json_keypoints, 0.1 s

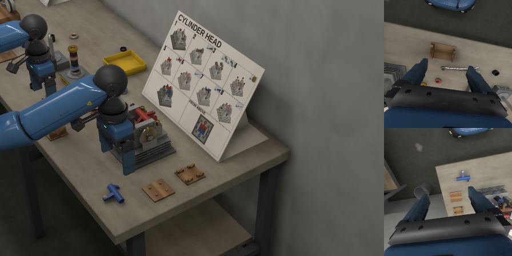R 507 -385 1061, 0 0 -100, 0 100 0, 94. L 519 70 983, 0 0 -100, 0 100 0, 94. Base. Camera -42 -1449 2076, 46 64 -61, 81 -58 1
{"right": {"points": [506.3, -385.3, 1180.6, 506.9, -442.4, 1060.6, 506.9, -328.4, 1060.5]}, "left": {"points": [518.3, 70.3, 1103.2, 518.7, 127.4, 983.2, 518.7, 13.4, 983.1]}, "base": [0.0, 0.0, 0.000]}

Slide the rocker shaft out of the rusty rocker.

{"right": {"points": [509.0, -385.0, 1179.2, 509.3, -442.1, 1059.3, 509.3, -328.1, 1059.2]}, "left": {"points": [521.1, 70.7, 1101.9, 521.0, 127.7, 981.9, 521.0, 13.7, 981.9]}, "base": [17.9, 7.5, -0.024]}
